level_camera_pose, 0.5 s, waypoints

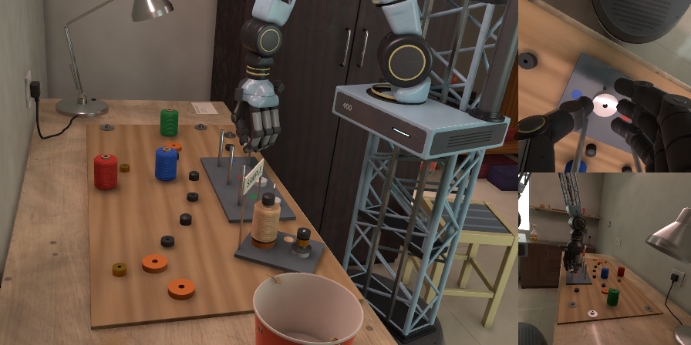R 34 528 1375, 0 100 -1, 66 -1 -75, 30, tips 0 -27 175, 30 20 177, 0 26 178, -30 21 177. Camera 623, 4 41 91, 99 -11 0
R509632594500600499566499425030t500500500i500500500m500500500r500500500

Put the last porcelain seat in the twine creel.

R508641594500600499566499425015t500503499m500493498
